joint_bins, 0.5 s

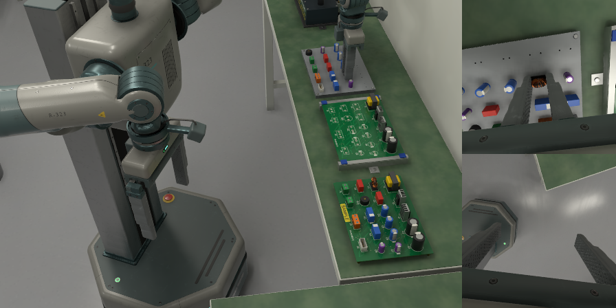R joints 7 123 10 116 128 -90 27, 386 -462 267, 0 0 -100, 0 -100 0, 128. L joints 102 62 -102 111 -85 87 -105, 549 371 31, 0 0 -100, 44 -90 0, 25. Torso joints 599. Base. Camera 805 -1031 1039, -32 65 -69, 93 37 -7

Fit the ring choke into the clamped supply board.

128 128 128 128 128 128 128 255 142 108 134 120 144 140 139 0 128 128 128 128
